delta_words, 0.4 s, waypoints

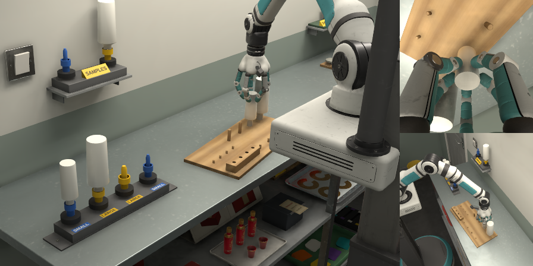R 207 741 1896, 0 100 0, -66 0 76, 36, tips 0 -24 147, 24 -8 147, 16 22 147, -16 22 147, -23 -7 148. Base. Camera 865, 2 42 91, 100 -4 0

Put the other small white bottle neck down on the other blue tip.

R up 27 close 19t500518491i479507487m487482488r515480488l523507485 B499499500
